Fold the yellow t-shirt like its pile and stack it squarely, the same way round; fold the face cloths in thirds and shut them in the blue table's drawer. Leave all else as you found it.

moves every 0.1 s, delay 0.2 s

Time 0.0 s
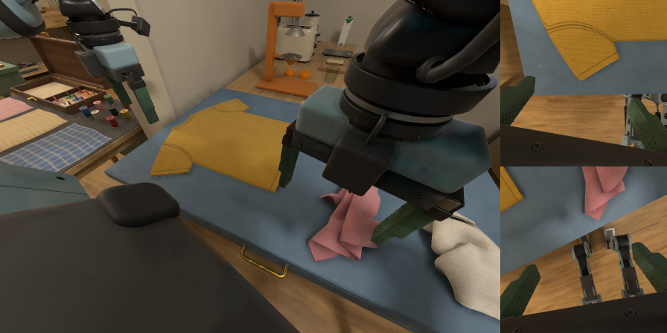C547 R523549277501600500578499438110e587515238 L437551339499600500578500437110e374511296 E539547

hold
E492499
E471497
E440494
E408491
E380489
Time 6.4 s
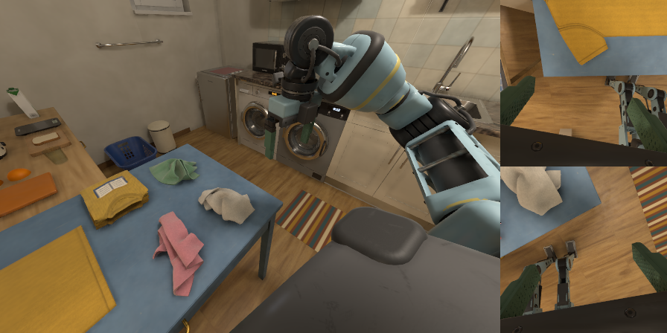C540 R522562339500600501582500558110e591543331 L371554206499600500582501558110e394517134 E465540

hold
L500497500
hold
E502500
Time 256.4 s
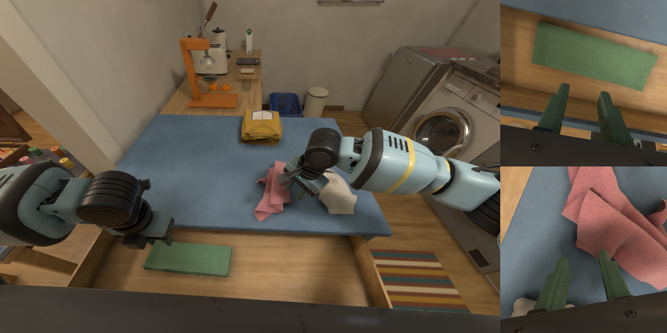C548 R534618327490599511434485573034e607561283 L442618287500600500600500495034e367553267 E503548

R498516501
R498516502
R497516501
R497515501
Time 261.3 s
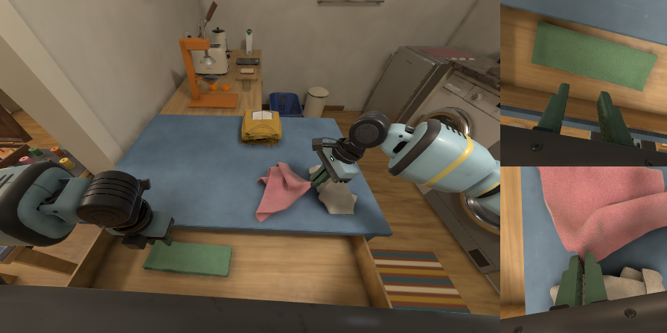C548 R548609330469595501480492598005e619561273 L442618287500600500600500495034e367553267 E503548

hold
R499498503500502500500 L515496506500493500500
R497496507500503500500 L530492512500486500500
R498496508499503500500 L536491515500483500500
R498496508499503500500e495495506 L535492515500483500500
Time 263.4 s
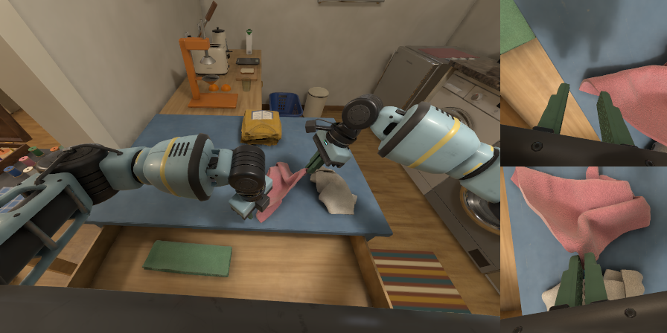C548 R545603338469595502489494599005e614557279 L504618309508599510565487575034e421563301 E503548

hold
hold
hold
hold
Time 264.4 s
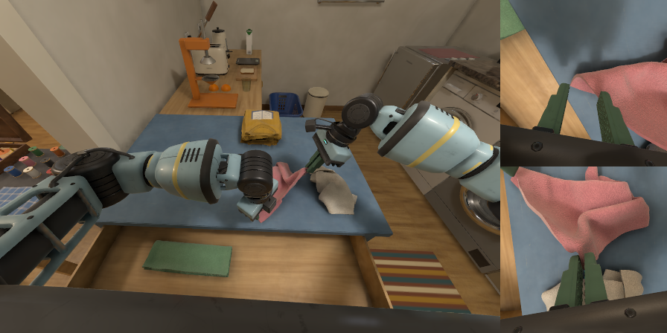C548 R545603339469595502489494599005e613557279 L508622310510599512563484576034e425566301 E503548

L501515498500503500500e501505498
L500512499
L501506501
L500507500
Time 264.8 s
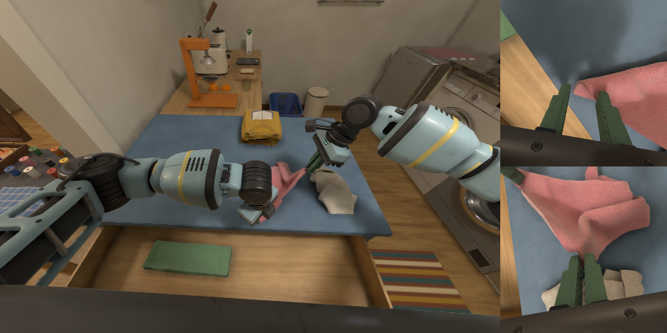C548 R545603339469595502489495599005e613557279 L509629310510599511567485573031e426569300 E503548

L500505500
L500505500
L500505500
hold
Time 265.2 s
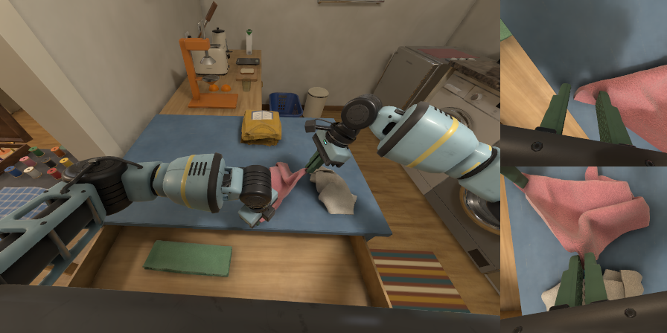C548 R545603339469595502489495599005e613557279 L509632310510599512567485573031e426570300 E503548

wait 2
L500502500
L500502500500501500496
hold
L501502501500500500495
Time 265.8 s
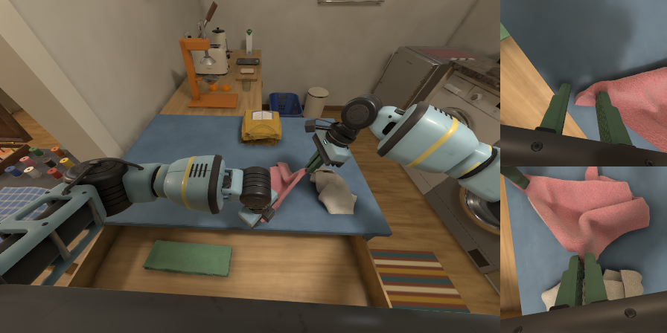C548 R545603339469595502489494599005e613558280 L509633310510599512567484573031e426571300 E503548

hold
L501501501500500500495
hold
L501502501500500500495
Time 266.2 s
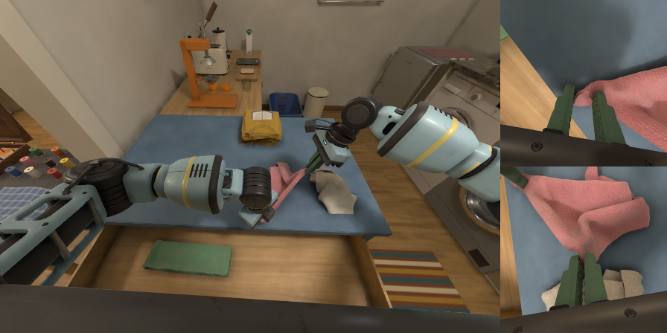C548 R545603339469595502489494599005e613558280 L509633310511599512567484572018e426571299 E503548

L501502502
L501502501499500500496
L501502502
L501502501500500501497
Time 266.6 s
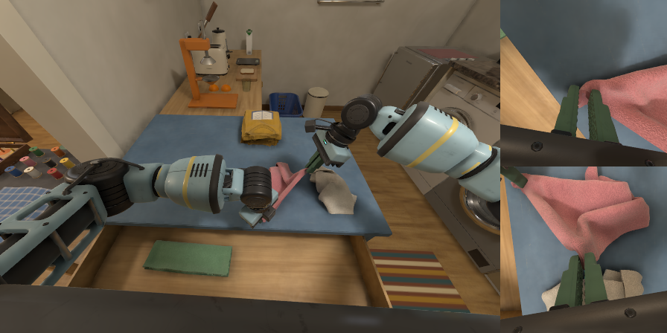C548 R545603339469595502489494599005e613558280 L510633311511599512567484572010e427571300 E503548

L501502501
hold
L501502502
hold
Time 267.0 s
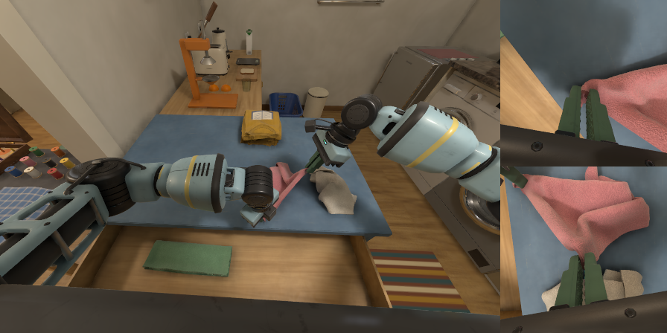C548 R545603339469595502489494599005e613558280 L510633311510599512567484572008e427571300 E503548

hold
L501502501
hold
hold
L500502501
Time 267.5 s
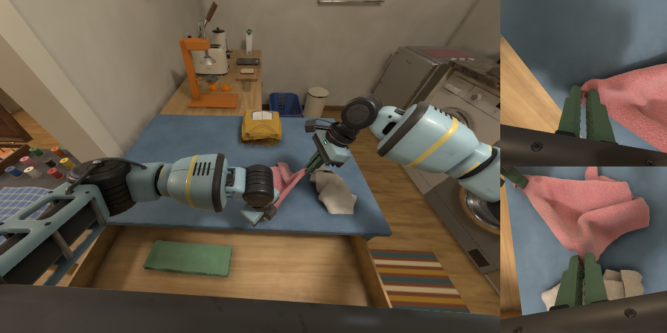C548 R545603339469595502489494599005e613557280 L511633311510599512567484572008e428571300 E503548

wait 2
L498493502499503501500
L496485504499506502500
L495481505499507502500
L495480504499508502500
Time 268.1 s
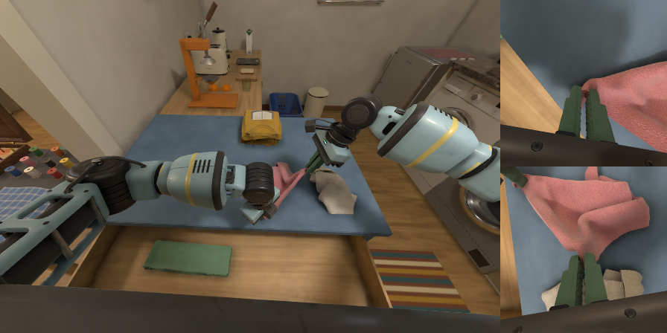C548 R545603339469595502489494599005e613557279 L510631312510599511570485570007e428570300 E503548

L496480505499508502500e499483505
L496482504499507502500
L497489502499504502500
hold
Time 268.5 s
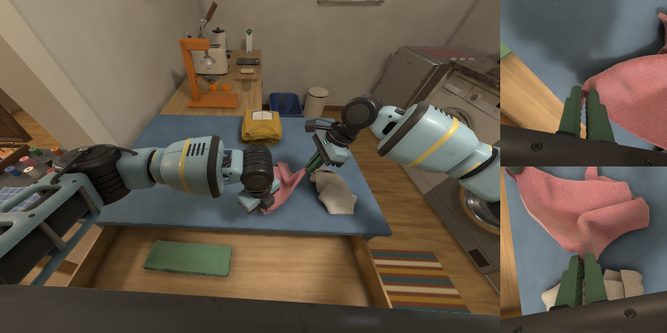C548 R545603339469595502489494599005e613557279 L508622314508599508578489562007e427564302 E503548

L500500500
hold
R500500501 L500499501500501500500
R499496502501500500500 L498494504501506501500
R497492503502501501500 L495488507501512501500
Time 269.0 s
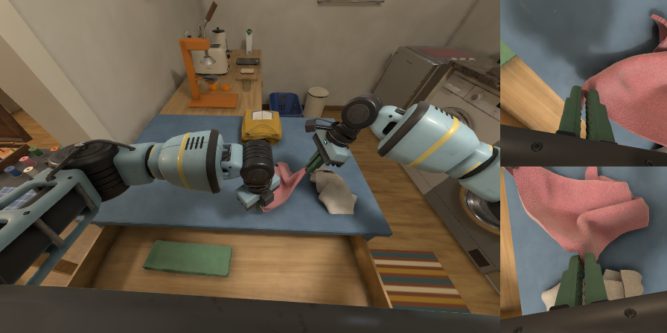C548 R545603339469595502489494599005e613557279 L507620314507599508580490560007e427562302 E503548

R497490504 L494485508501515502500
R498491504502501501500 L493485508501515502500
R497491504 L494485509501515502500
R497491504502501500500 L494485509500515502500
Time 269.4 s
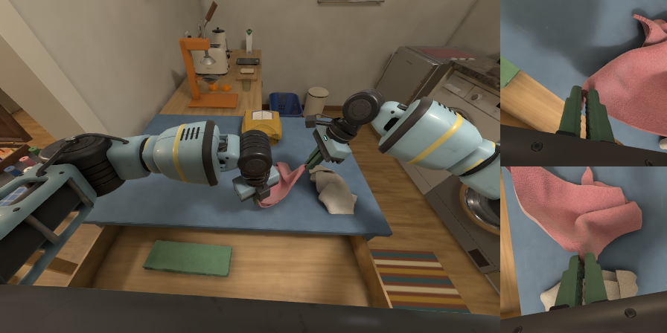C548 R544600340468595504490492599005e613556280 L505615317506600508589491544006e426558303 E503548

R497490504502501500500 L494485509500515502500
R498491504502501501500 L494484509501515502500
R498491504502501501500 L494485508501514502500
R498491504502501501500 L494485508501514502500e497486501
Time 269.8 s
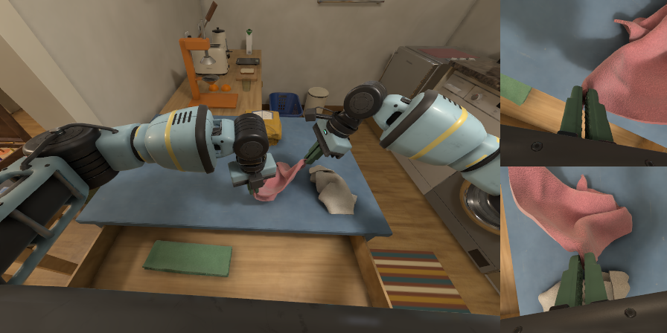C548 R543595342468594507491489599005e612555281 L503609321505600507597493522006e424554303 E503548

R497490504502501501500 L494485509501515502500
R497490504502501501500 L494484510501515502500
R497489505502501501500 L493484511502515502500
R497488506502502501500 L493483513503516502500
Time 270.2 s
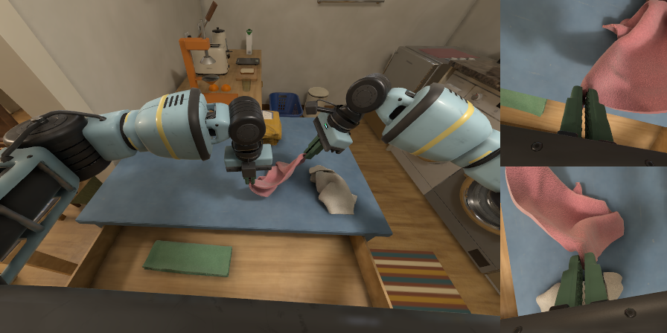C548 R542591344466594511493486599005e612554281 L500602325504600508600496500005e422548303 E503548

R497487507503502501500e499491502 L494483514503516501500
R497487507503501501500 L494482515503516501500
R498487506503501501500 L493482515504516501500
R497488506 L493482515504516501500
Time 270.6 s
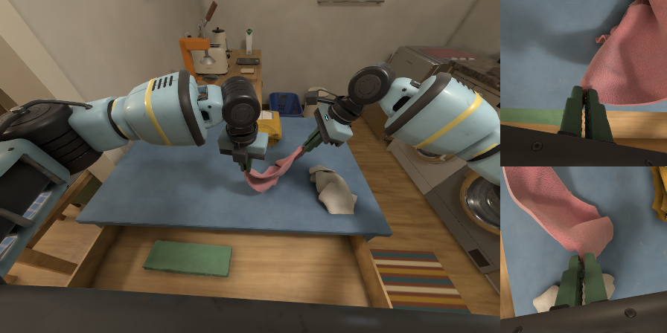C548 R540586346465593515496482598005e611551282 L497594331504599511597499475005e421544303 E503548

R497487507502501501500 L494482515503516501500
R497487507503501501500 L494482514503516501500
R497487507503501501500 L494482514504516501500e495488498
R497487507503501501500 L494482514504516501500e495488498
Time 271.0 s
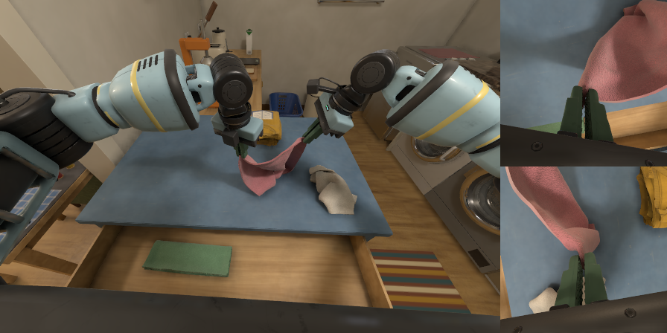C548 R539580349464591519497479598005e610549283 L494586338506599515588502452005e419540303 E503548

R497487507503501501500 L493483515503516501500e495492498
R497488506502501501500 L493483515503516501500e496492498
R497487507502501501500 L494481515504516501500
R497487507503501501500 L495482514504516501500
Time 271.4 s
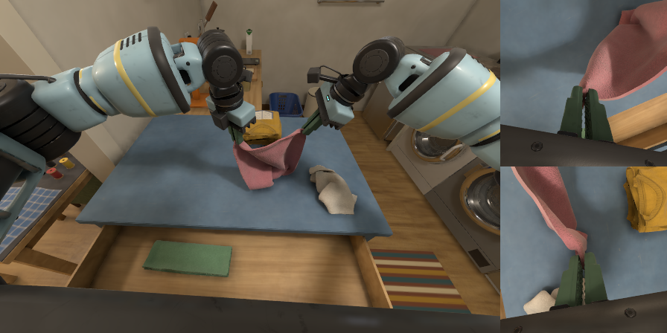C548 R538575352463590523499475597005e609547284 L491579345509598518573506432005e417536302 E503548

R498487508503501501500 L495484515505516502500
R499487510503501501500 L495484517506515503500
R498487512504501501500 L495485517507514503500
R498487512504501501500 L496485517508515503500
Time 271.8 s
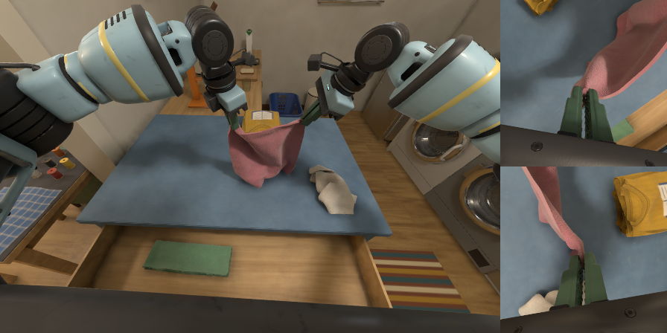C548 R537569356462589527501471596005e607544285 L489571351512597522554513417005e416533302 E503548

R498487511503501501500 L496485517508515503500
R498487511503500501500 L496485517507514503500
R498487512504500501495 L496485517507514503500
R498487512504501501500 L496484517507515503500
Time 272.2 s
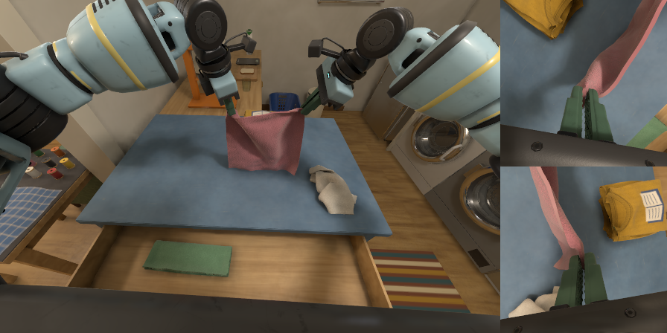C548 R536563361461586532502466594005e605542287 L487565359513594530534524409005e416530301 E503548

R499487511504501501500 L496484517508515503500
R499486511504501501500 L496485517508514503500
R498486511504501501500 L496485517507514503500
R498488511503501501500 L496486515507513503500e502492500
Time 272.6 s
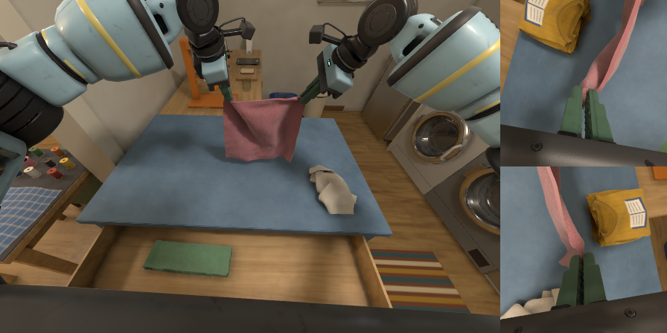C548 R535558366460584537504461592003e602540288 L485558367517591537511535407005e416528301 E503548

R499493507 L498491509504508502500
R500497502501500500500 L499497503
L500500500501501500500
L500500500
